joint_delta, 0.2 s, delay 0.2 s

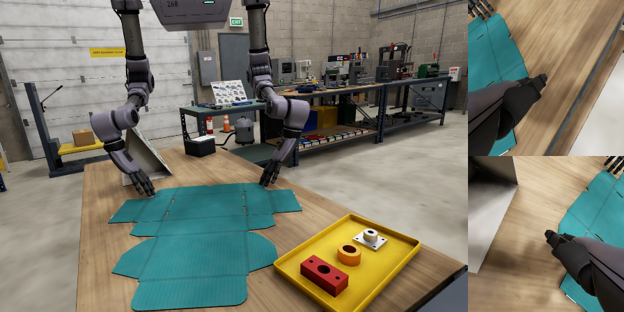R joints -22 3 97 13 -75 -91, 217 -301 39, 0 -46 -89, 2 89 -46, 30, tips 55 104 74, 30 143 97, 5 154 102, -20 145 97, -44 120 88. L joints -18 4 94 16 -76 -94, 236 291 32, 1 41 -91, 2 91 41, 32, tips 55 -104 74, 30 -143 97, 5 -158 95, -20 -145 98, -44 -120 88. Torso joints 686. Base. Camera 1075 20 378, -95 8 -30, 11 99 -7

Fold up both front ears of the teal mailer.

R503484495480498494500t500499500i500500500m500501499r500500500l499502497 L481502514486506510497i500500500m500506508r500501500l499498497 B500500500
